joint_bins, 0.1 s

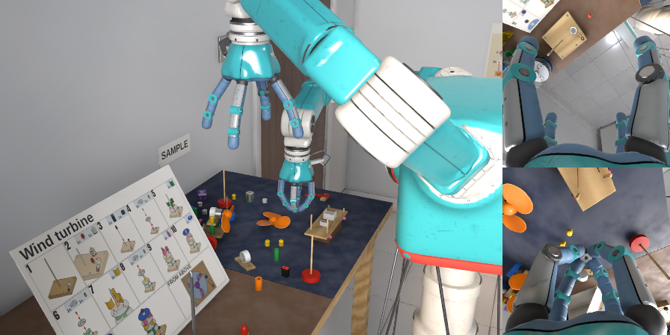R joints 88 28 -79 103 88 -83 -4, 376 -16 122, 0 1 -100, -11 99 1, 9, tips 0 -12 123, 11 0 123, 0 10 123, -11 0 123. L joints 129 94 -88 102 -56 115 -51, 339 399 453, 0 0 -100, 0 -100 0, 126, tips 0 73 123, 73 0 123, 0 -73 123, -73 0 123. Torso joints 420. Base. Camera 79 1112 689, 32 -87 -37, -94 -34 -1

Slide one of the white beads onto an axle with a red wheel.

132 118 130 124 130 126 135 0 128 128 128 128 128 128 128 128 128 128 128 128 128 128 128 128 128 128 128 255 128 128 128 128 128 128 128 128 128 128 128 128 128 128 128 128
